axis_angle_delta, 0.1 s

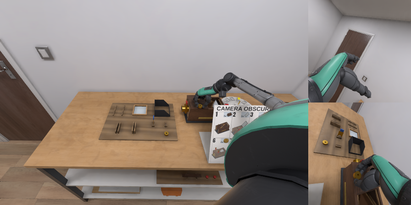R 435 -564 145, -2 -1 -100, 87 49 -2, 18, tips 15 28 124, 25 61 126, 7 61 125, -10 40 65, -21 40 58. L 382 460 681, 69 -71 -15, -69 -58 -43, 96, tips 15 12 123, 21 -106 124, 4 -106 125, -13 -107 122, -28 -104 102. Base. Head -30 41. Camera 76 -41 668, 65 -37 -66, -50 -87 0

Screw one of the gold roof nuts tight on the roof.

right position: -0.1 -0.1 0.1; rotation: -0.01 -0.03 -1.00 19.4; gripper: 0.2; thumb: 0.1 1.4 -0.3; index: -0.2 -1.0 -0.3; middle: -0.1 -0.7 -0.3; ring: 0.0 0.0 -0.3; little: 0.1 0.0 -0.2
left position: -0.1 -0.1 0.0
base: 0.0 0.0 0.0
head: 0.1 -0.1
